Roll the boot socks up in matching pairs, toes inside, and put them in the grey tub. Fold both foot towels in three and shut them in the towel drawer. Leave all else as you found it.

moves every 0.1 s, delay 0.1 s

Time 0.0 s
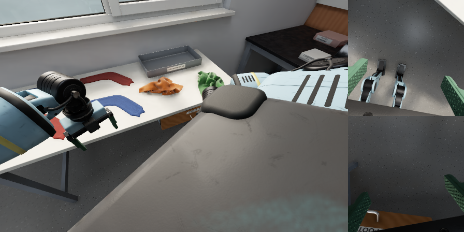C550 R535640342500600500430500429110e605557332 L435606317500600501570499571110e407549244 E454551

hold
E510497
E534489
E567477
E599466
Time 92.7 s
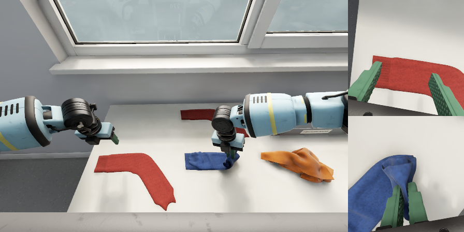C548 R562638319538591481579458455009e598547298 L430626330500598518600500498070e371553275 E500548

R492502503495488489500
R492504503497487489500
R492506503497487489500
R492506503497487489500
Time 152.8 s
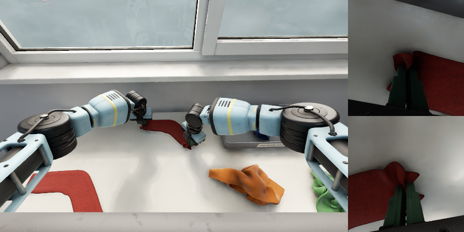C548 R522653343500600501556501417004e579565302 L459652376499598521600500502004e423571302 E500548

R500502500499500500495 L500502500499500500495
hold
hold
hold
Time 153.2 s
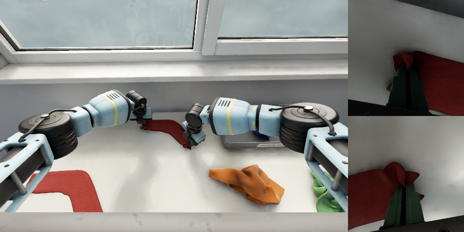C548 R522653343499600500556500417003e579566302 L459652376499598521600500502003e423571302 E500548

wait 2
R500493492 L500492493
R500483485 L500482486
R500476482e514481501 L499476483
R500476482 L499477482
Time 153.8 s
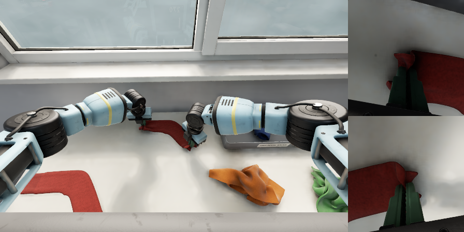C548 R522646338499600501556501417003e583561302 L459645371499598521600500502003e415567301 E500548

R498476484 L497476484
R495474486 L494474486
R493472487 L493473487
R493473486 L493472486
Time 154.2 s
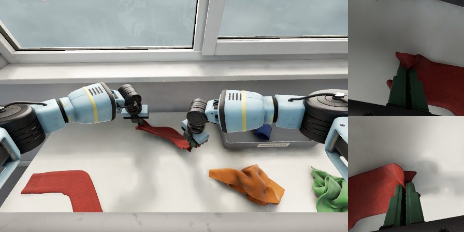C548 R520635331499600500556501417003e587554302 L457634364499598521600500502003e405561299 E500548

R493473486 L493473486500500500500
R493473486e501483501 L493473487
R493473486e500482501 L493474486
R493473486 L493473486
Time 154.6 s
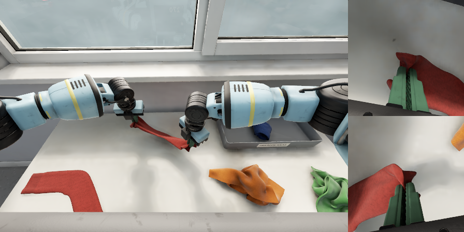C548 R517625326499600500556501417003e588550302 L454624359499598522600500502003e398557298 E500548

R493474486 L493474486
R492474486 L492474487
R487483488 L486483488
R480493488 L480493488e481492488
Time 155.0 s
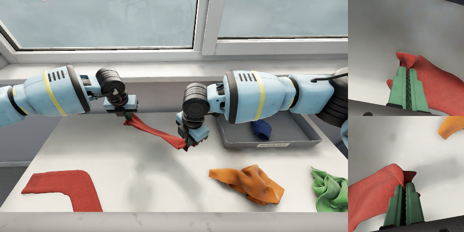C548 R513613320499600500556501417003e586542303 L449612353499598522600500502003e389550293 E500548

R476497488 L477498489
R478497490 L478497490
R487498494 L487498493
hold
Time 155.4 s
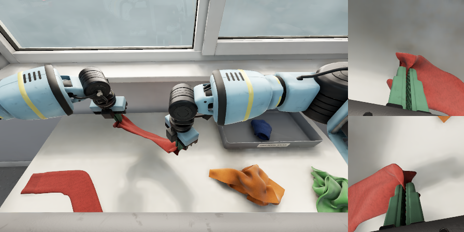C548 R504612316500600500556500417003e580542304 L441611348499598521600500502003e383548288 E500548

L500501500
hold
hold
L500500500
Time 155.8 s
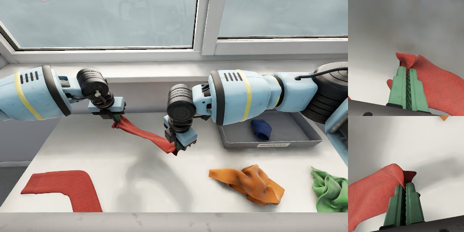C548 R504612316499600500556500417003e579542304 L441611348499598521600500502003e382548288 E500548

R499500499
hold
hold
hold
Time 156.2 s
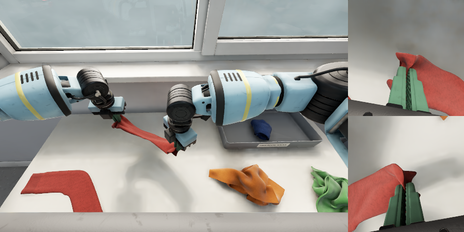C548 R504612315499600500556500417003e579542304 L441611348499598521600500502003e382548288 E500548

hold
B499501500
B498504500
B496509500
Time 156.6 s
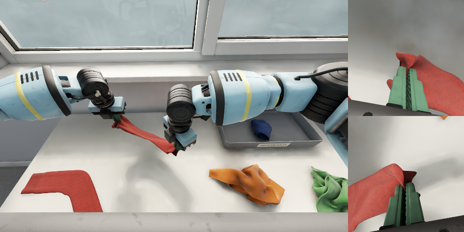C548 R504612315499600500556500417003e579542304 L441611348499598521600500502003e382548288 E500548

R499500500 B494513500
B492517500
B490520499
B489523499
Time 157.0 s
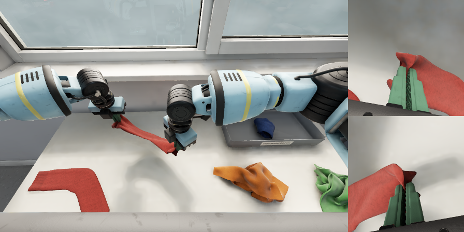C548 R504612315499600500556500417003e580542305 L441611348499598521600500502003e383548288 E500548

B487526499
B486530500
B484532500
B483534499
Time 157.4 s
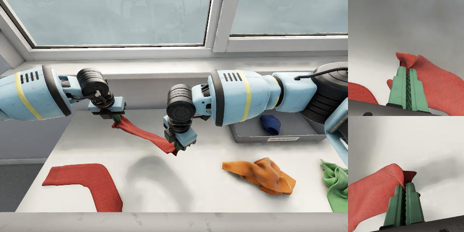C548 R504612315499600500556500417003e579542304 L441611348499598521600500502003e382548288 E500548

B483536499
B482537499
B482538499
B481539499
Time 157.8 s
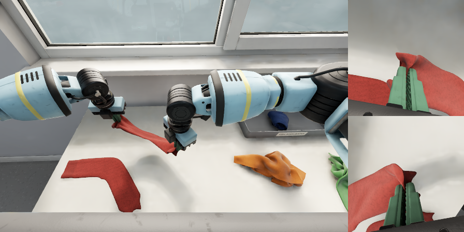C548 R504612315499600500556500417003e579542304 L441611348499598521600500502003e382548288 E500548

B481538499
B482537499
B483537499
B483535500
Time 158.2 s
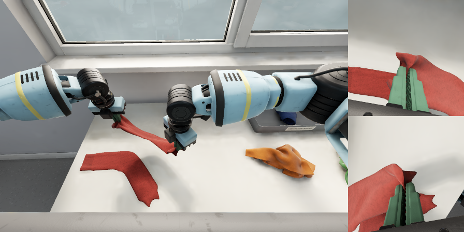C548 R504612315499600500556500417003e579542305 L441611348499598521600500502003e382548288 E500548

B484533500
B485531499
B486529499
B487525499
